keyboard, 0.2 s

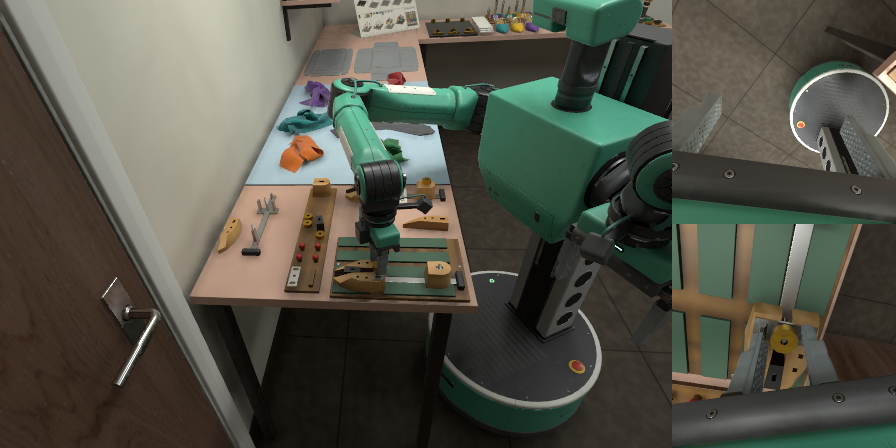R 50 603 607, -1 100 0, 27 0 -96, 32. L 325 433 345, 0 100 0, -37 0 93, 110. Base. Camera 1492, -4 63 78, 100 7 0

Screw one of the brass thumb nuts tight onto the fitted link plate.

R> d1 f1 q8 x32
